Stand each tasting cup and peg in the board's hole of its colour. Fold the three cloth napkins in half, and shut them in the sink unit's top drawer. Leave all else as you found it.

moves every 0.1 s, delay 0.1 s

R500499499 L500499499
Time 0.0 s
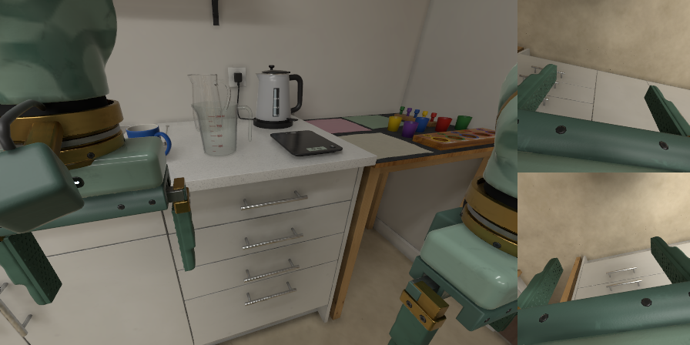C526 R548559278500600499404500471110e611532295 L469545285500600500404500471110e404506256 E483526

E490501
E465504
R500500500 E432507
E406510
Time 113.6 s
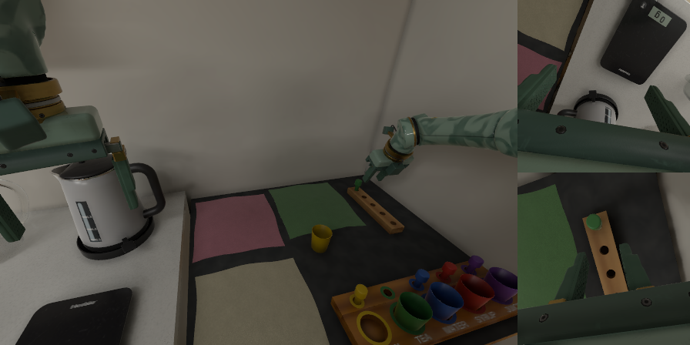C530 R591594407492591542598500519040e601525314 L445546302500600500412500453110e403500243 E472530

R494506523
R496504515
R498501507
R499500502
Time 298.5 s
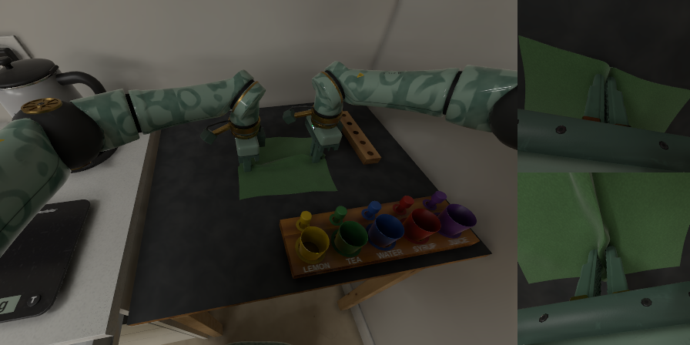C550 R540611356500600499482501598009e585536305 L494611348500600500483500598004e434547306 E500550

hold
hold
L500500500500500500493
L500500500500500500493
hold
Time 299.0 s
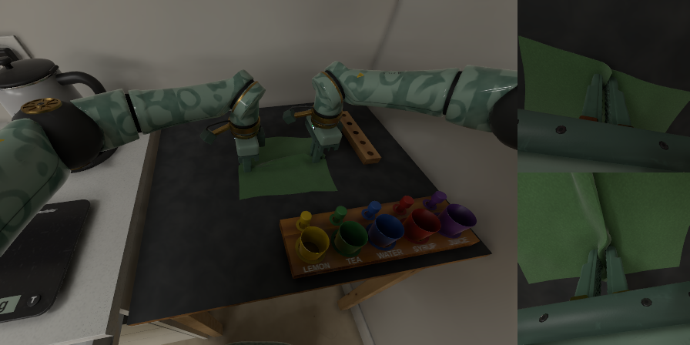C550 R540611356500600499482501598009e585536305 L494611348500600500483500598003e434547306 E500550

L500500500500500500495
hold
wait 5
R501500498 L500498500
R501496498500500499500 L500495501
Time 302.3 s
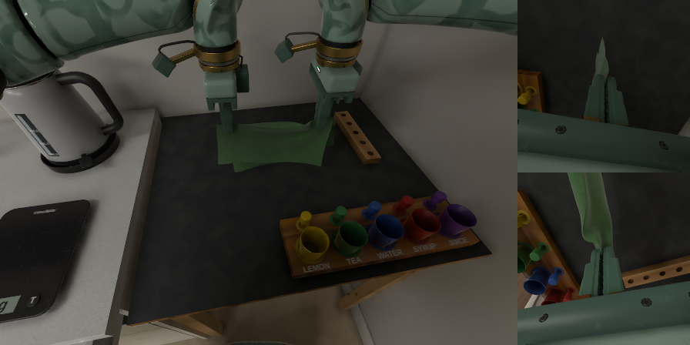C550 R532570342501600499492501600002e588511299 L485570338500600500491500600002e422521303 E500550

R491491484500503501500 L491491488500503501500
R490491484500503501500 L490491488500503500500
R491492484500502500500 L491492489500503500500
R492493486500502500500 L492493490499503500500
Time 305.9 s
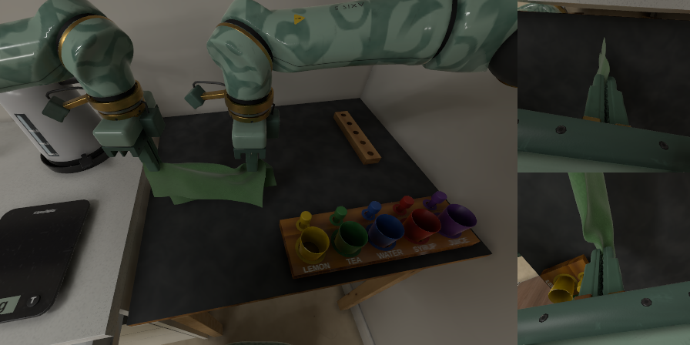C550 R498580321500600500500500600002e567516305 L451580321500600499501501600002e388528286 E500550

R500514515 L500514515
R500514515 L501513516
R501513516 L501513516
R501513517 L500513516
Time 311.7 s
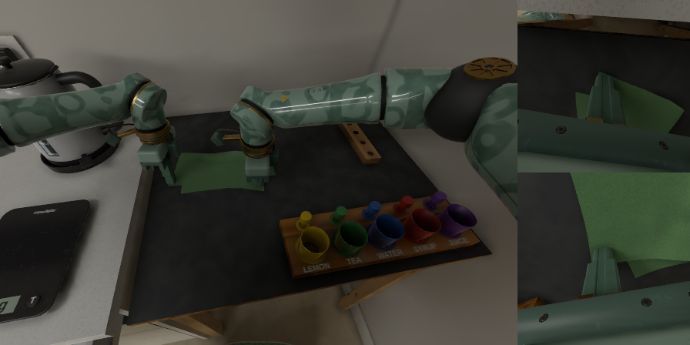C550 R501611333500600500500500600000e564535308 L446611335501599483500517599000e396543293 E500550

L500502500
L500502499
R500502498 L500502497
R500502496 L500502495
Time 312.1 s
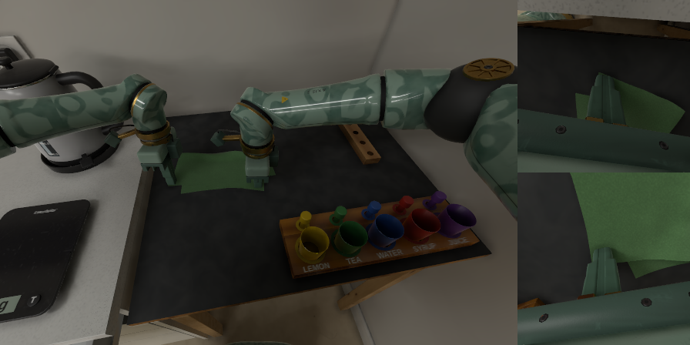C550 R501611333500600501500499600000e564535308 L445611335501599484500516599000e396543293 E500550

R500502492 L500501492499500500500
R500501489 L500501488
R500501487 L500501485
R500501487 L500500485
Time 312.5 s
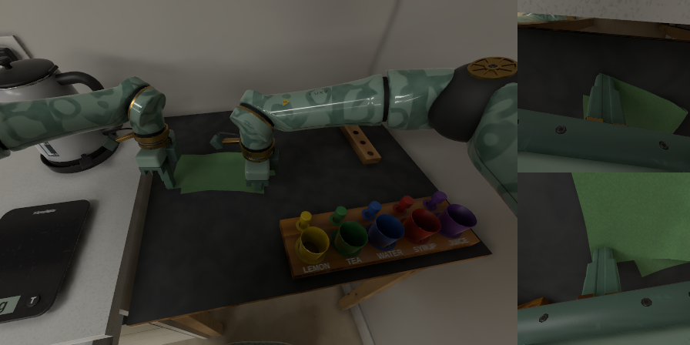C550 R501611330500600501500499600000e565534308 L446611332501599483500517599000e394543291 E500550

R500501487 L500500484
R500501487 L500499484
R500501486 L500499485
R500501486 L500500486
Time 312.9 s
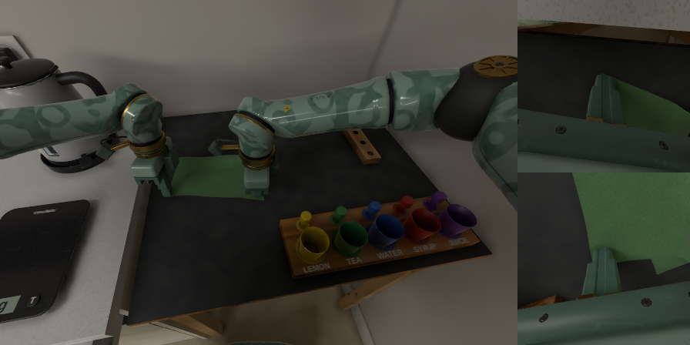C550 R501611325500600501500499600000e566534308 L446611325501599483500517599000e391544289 E500550

R501501487 L500500486
R501501487 L499500485
R500501486 L500501485
R500501486 L500500485
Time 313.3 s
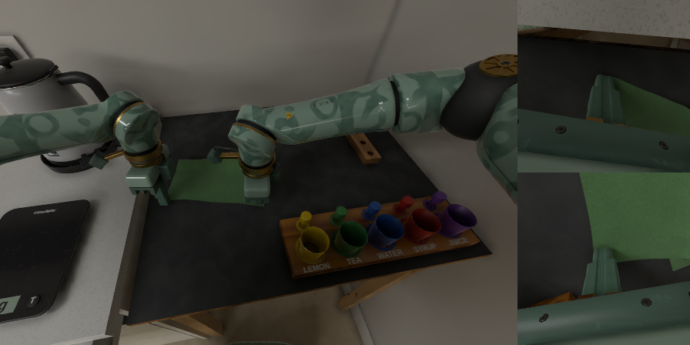C550 R501611320500600501500499600000e567534308 L445611319501599483500517599000e388544286 E500550

R500501488 L500500486
R500501489 L500499488
R500501492 L500499491
R501501494 L500500494
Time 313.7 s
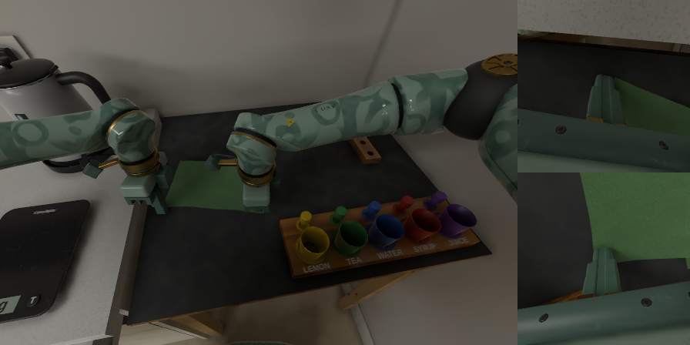C550 R501611316501600501500499600000e568534308 L445611314501599483500517599000e386544283 E500550

hold
hold
hold
L502498501502500500500
L505496502505500501500
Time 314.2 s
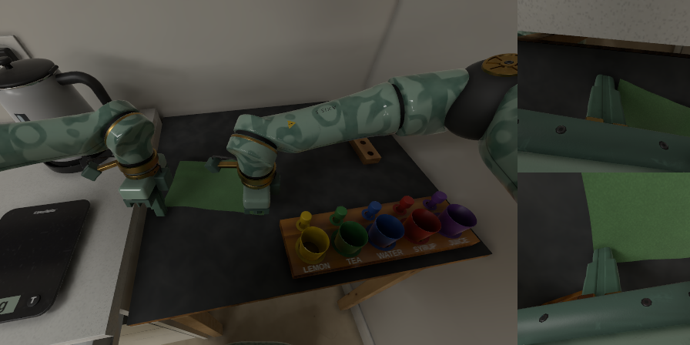C550 R501611315500600501500499600000e568534308 L445611313501599483500517599000e385544283 E500550

L507494504508500501500
L509494506510501500500
L510496509509501500500
L512498510506500500500
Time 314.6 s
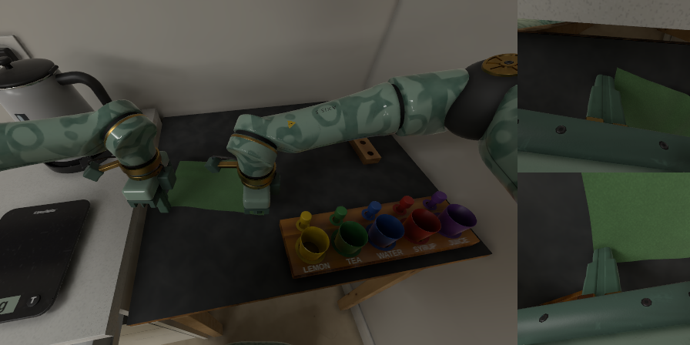C550 R501611315500600501500499600000e568534308 L448609315500600494500506600000e385544283 E500550

L511501511503500500500
L510503510
L507503508
L505502505
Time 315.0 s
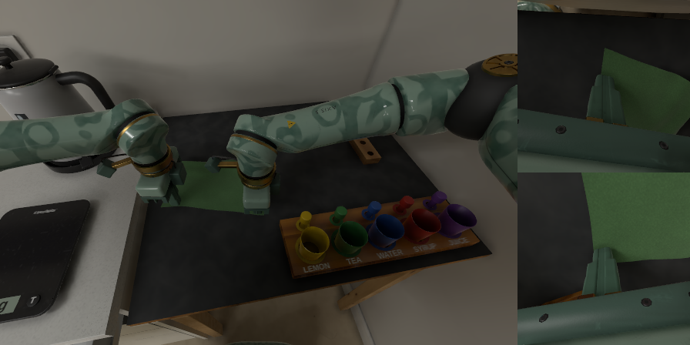C550 R501611315500600501500499600000e568534308 L453610320500600499501501600000e389545287 E500550

L502501502
hold
hold
hold
R500502499 L501501499
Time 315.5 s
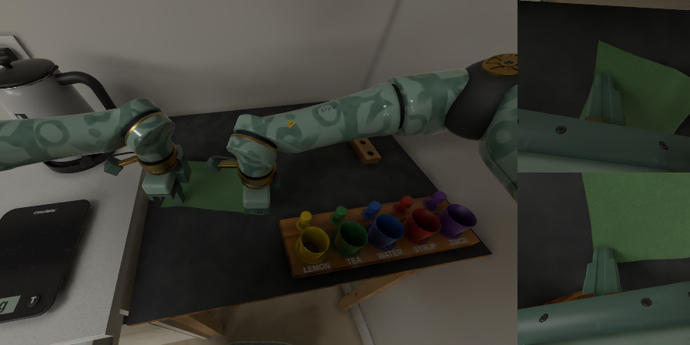C550 R501611315500600501500499600000e568534308 L454610321500600499501501600000e391545288 E500550

hold
L500502500
L499502500
L500502500
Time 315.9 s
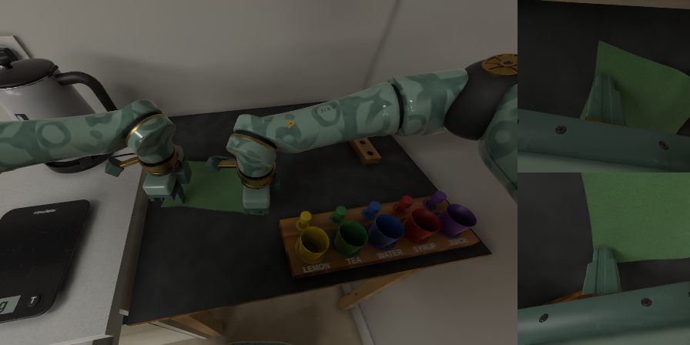C550 R501611315501600501500499600000e568534308 L454611321500600499501501600000e391546288 E500550

L500502500
L500502500
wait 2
L500502499
R501502497 L500502498
R501502495 L500502496
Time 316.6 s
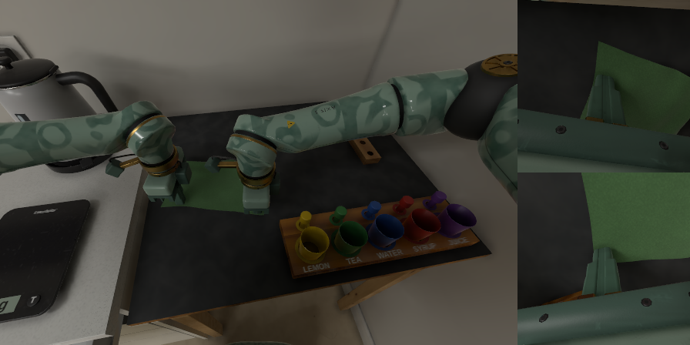C550 R501611315501600501500499600000e568534308 L454612321500600500501500600000e391546288 E500550

R500502493 L500502492
R501502490 L500502488
R501502488 L500502486
R501502488 L500502485
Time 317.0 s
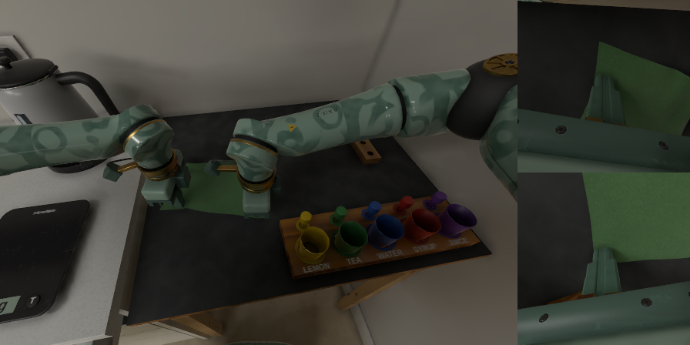C550 R501611312500600501500499600000e568533307 L454611318500600500501500600000e390546287 E500550

R501502487499500500500 L500502485
R501502487 L500502485
R500502487 L500502484
R500502487 L500502484
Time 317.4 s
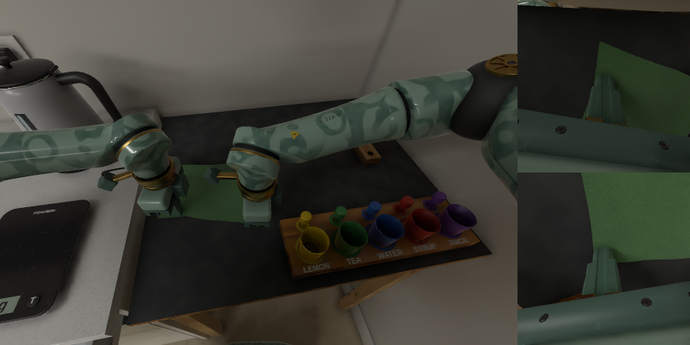C550 R501611308500600501501499600000e569534307 L455611313500600501501499600000e388546286 E500550

R501502487 L500502485
R501502487 L500502485
R501502487 L500502484
R501502487 L500502484
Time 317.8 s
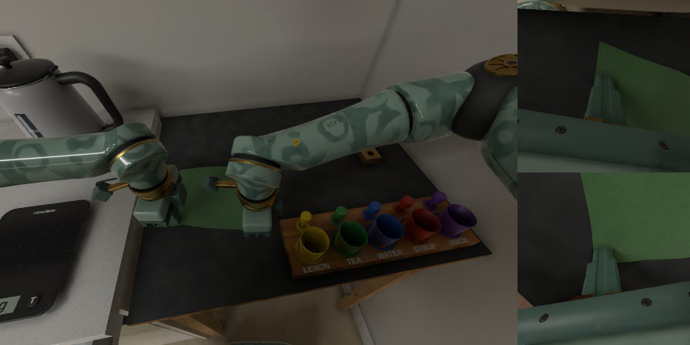C550 R501611303500600501501499600000e569534307 L455611307500600501501499600000e387547284 E500550

R501502487 L500502484
R500502487 L500502485
R500502487 L500502485
R501502487 L500502484
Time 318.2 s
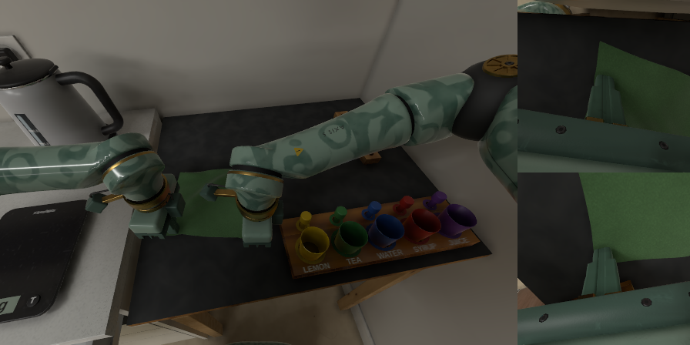C550 R501611298500600501501499600000e568534307 L455611302500600501501499600000e385547283 E500550

R501502487 L500502484
R501502487 L500502484
R501502487 L500502485
R500502487 L500502484
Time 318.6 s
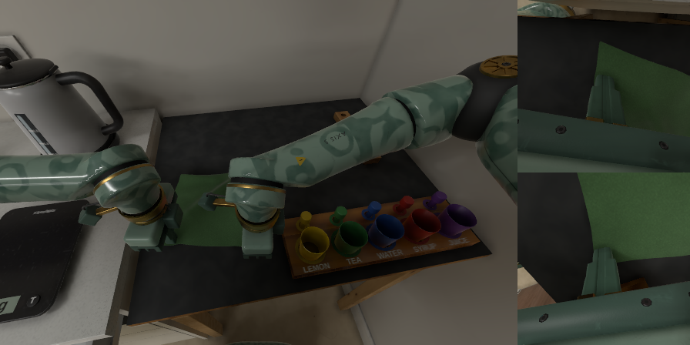C550 R501611293500600501501499600000e568534307 L455611296500600501501499600000e384548281 E500550

R500502487 L500502484
R501502487 L500502485
R501502488 L500502486
R501502489 L500502487
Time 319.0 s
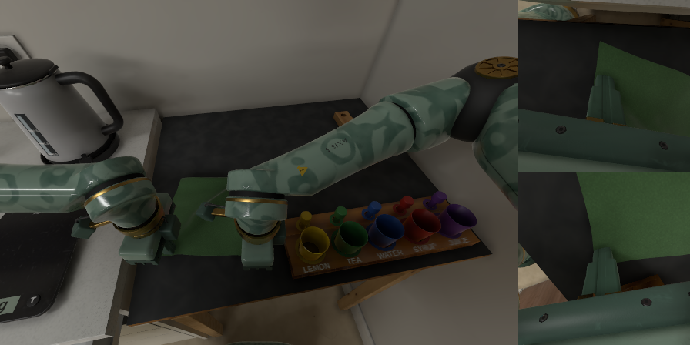C550 R501611289501600501501499600000e567534308 L455611291500600501501499600000e384549281 E500550

R501502491 L499502489
R500502493 L499502492
hold
hold
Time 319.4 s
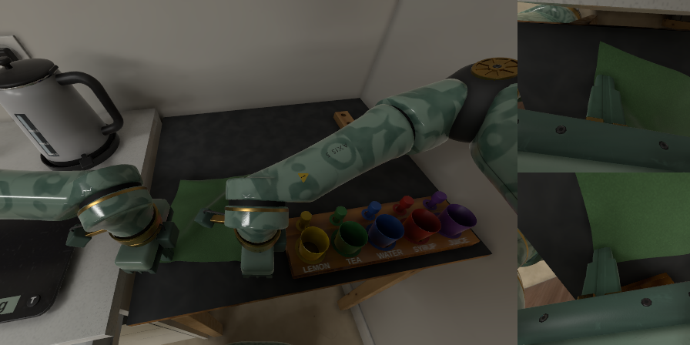C550 R501611287501600501501499600000e566535308 L455611288500600500501500600000e383549280 E500550

hold
hold
R501501498499500500510 L500501496499500500510
R501497498499500500509 L500497497499500500509
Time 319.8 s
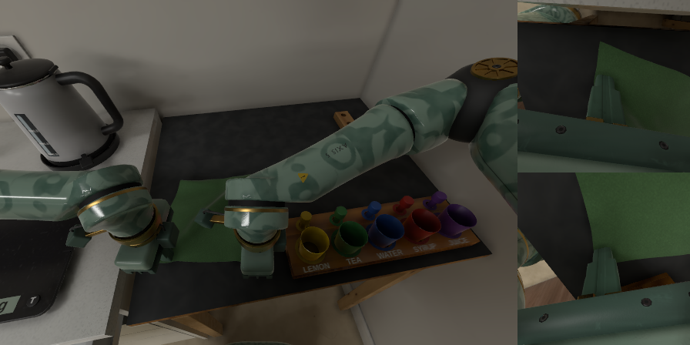C550 R501611287501600501501499600000e566535308 L455611288500600500501500600002e383549280 E500550

R500492500499500500523 L499493500500500500513
R499488507499500501500 L500488506
R499487513499500501512 L500486512500499500515
R500492519 L500491518
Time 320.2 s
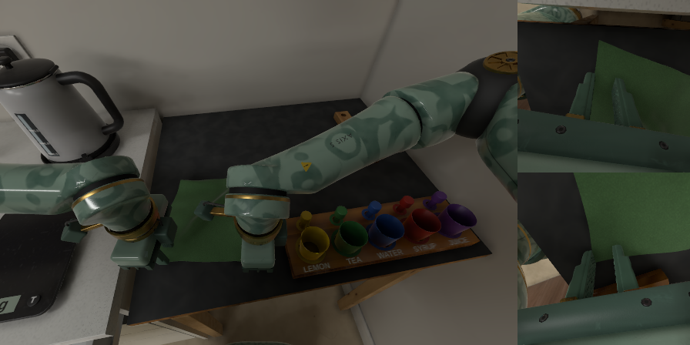C550 R501607289500600499501501600028e568533308 L455608290500600500500500600028e383548281 E500550

R500497522499500499504 L500497522500500500504
R499499524 L500498523
R499499524500500500505 L499499523501500500505
R500499523 L499499522
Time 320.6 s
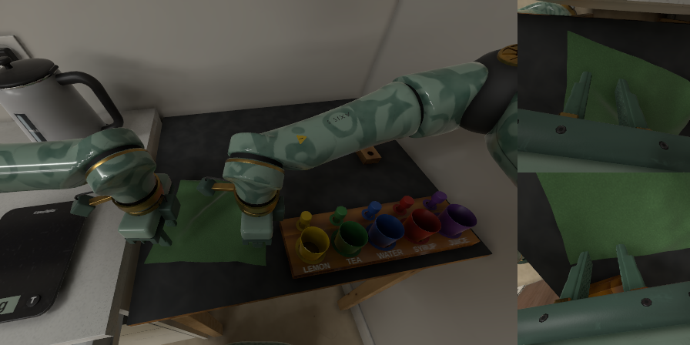C550 R501606298500600498501502600037e569531307 L455606299500600500500500600037e384546282 E500550

R500500523501500500504 L500499522500500500505
R500500524 L500499523
R499501523 L500500522
R499505519 L500505519
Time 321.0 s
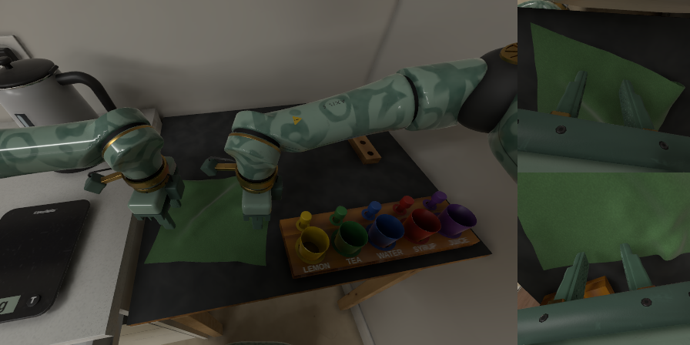C550 R501606309500600498501502600041e569531307 L455606309500600499500501600041e386545284 E500550

R500510515 L500510515
R500510510 L499510509
R500507505 L500507505
R500504502 L500504501
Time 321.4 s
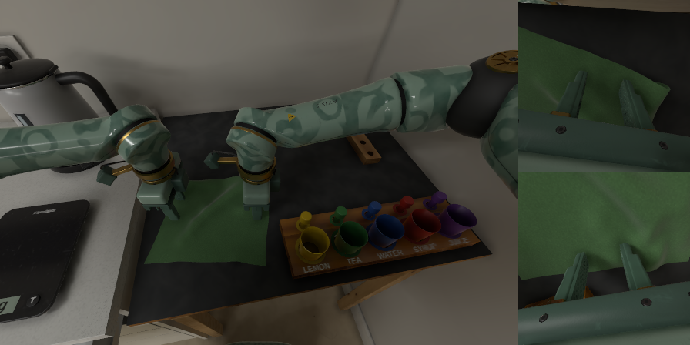C550 R500610315500600498501502600041e568533307 L455610315500600500500500600041e388547286 E500550

R501501500
hold
L500499500
hold
R500501499 L500501500
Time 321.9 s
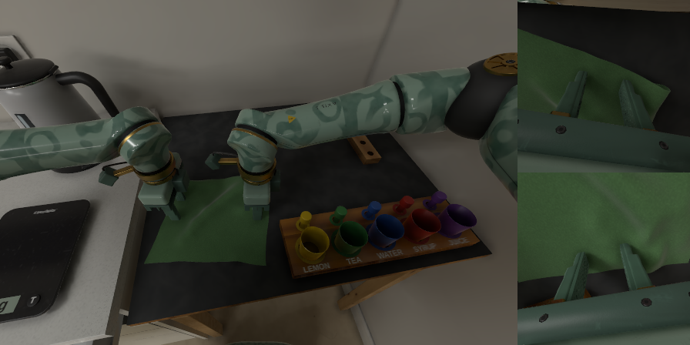C550 R501610315500600498501502600041e568533308 L455610316500600500500500600041e389547286 E500550

R500502499 L500502499
R500503500 L500503499
R500503500 L500503499
R500503500 L501503500
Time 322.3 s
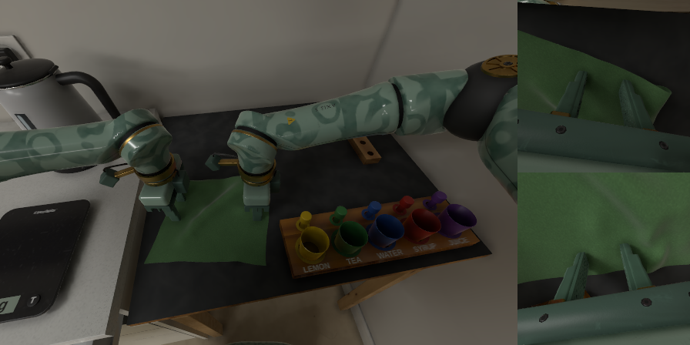C550 R501611316500600498501502600041e568534308 L455611316500600500500500600041e389548286 E500550

L500503500
L500503500
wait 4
R501503500 L499503500
R502503500
R503503500 L498502500
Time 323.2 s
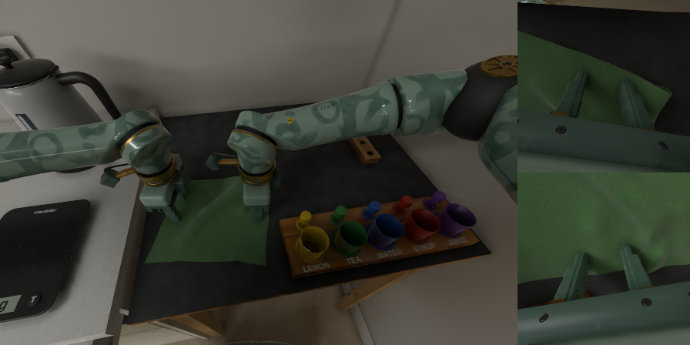C550 R501611316500600498501502600041e568534308 L455612316500600500500500600041e389548286 E500550

L497503500
R503503500
hold
hold
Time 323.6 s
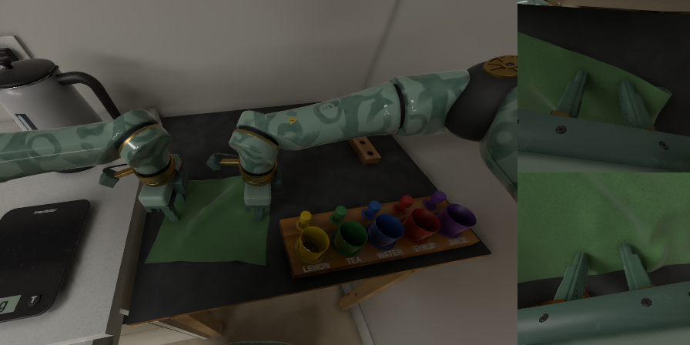C550 R501611316499600498501502600041e569534308 L454612316500600500500500600041e388548286 E500550

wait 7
R502503500500499499494 L498503500500500501493
hold
L498503500
hold
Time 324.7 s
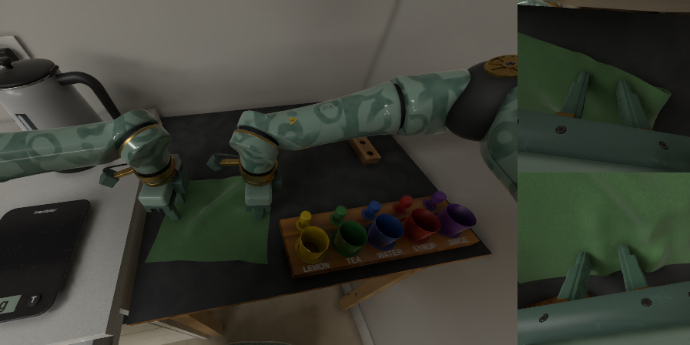C550 R501611316500600498500502600035e569534308 L454612316500600500500500600035e388548286 E500550

R501503500500500500492 L498503500500500500492
hold
L499503500
R501504500
R501503500500500499491 L499503500500500501492
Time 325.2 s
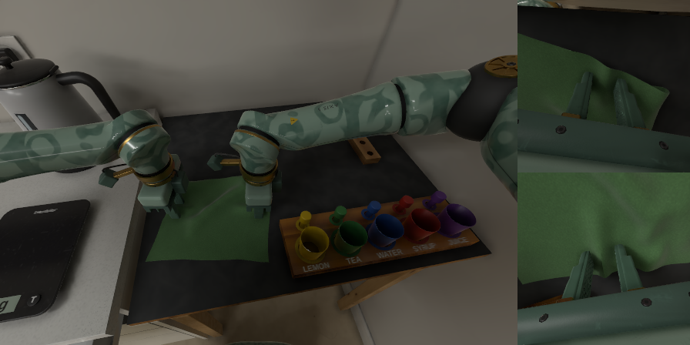C550 R501611316500600498500502600028e569534308 L454612316500600500500500600028e388548286 E500550

hold
L499503500500500500500
hold
R501503500500500500492 L499503500500500500492
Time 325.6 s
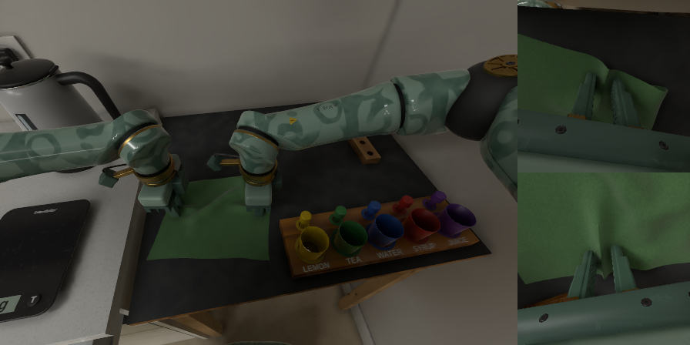C550 R501611316500600498500502600020e569534308 L454612316500600500500500600021e388548286 E500550

hold
hold
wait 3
R500503500500500500494 L499504500500500500493
R500503500500500500494 L499504500500500500493
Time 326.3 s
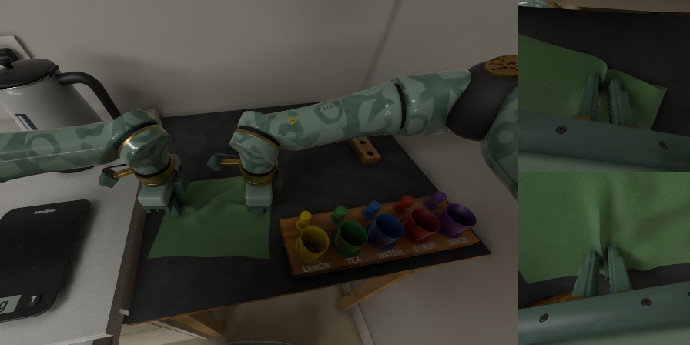C550 R501611316500600498500502600013e569534308 L454612316500600500500500600013e388548286 E500550

hold
R501503500500500500495
hold
hold
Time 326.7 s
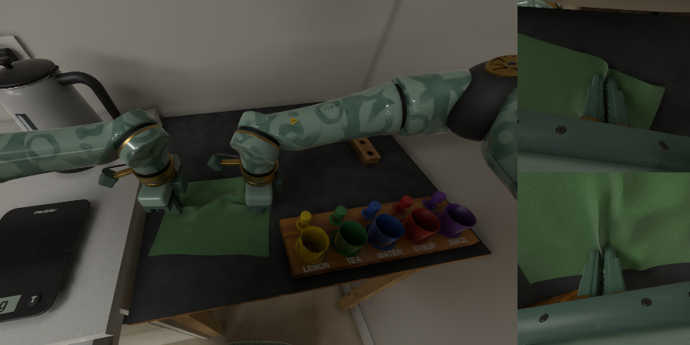C550 R501611315500600498500502600002e569534308 L454612316500600500500500600005e388548286 E500550

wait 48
L499504500500500500497
hold
hold
hold
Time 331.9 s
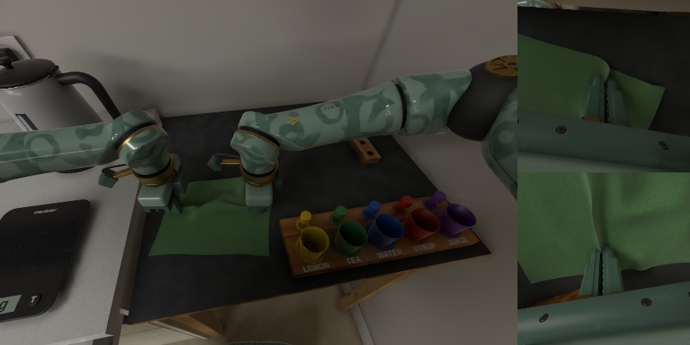C550 R501611315500600498500502600002e569534308 L454612316500600500500500600002e388548286 E500550

hold
R500500501 L499500500499500501500
R500496501501500499500 L500496500
R500490500 L500489500499500500500
R500484499 L500483499
R500482499 L500481499
